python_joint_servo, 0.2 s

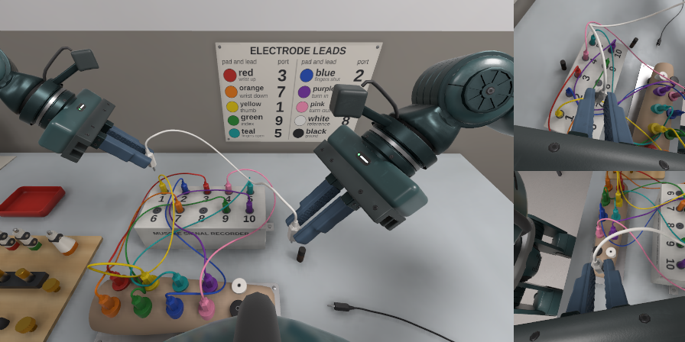R joints 98 56 -83 132 127 -61 -37, 277 -55 242, -22 65 -73, 94 33 1, 13. L joints 91 71 -78 112 122 -68 -41, 423 195 237, 10 -67 -74, -99 -17 1, 13. Torso joints 329. Base. Head 0 42. Camera 113 0 483, 74 0 -67, 0 -100 0
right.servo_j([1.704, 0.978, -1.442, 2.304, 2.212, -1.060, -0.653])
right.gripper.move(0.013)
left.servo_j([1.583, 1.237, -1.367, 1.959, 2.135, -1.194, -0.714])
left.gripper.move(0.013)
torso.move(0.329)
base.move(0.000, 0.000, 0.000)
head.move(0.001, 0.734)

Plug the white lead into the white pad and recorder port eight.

right.servo_j([1.672, 0.856, -1.516, 2.306, 2.075, -0.947, -0.566])
right.gripper.move(0.000)
left.servo_j([1.553, 1.180, -1.429, 2.021, 2.050, -1.070, -0.644])
left.gripper.move(0.000)
torso.move(0.327)
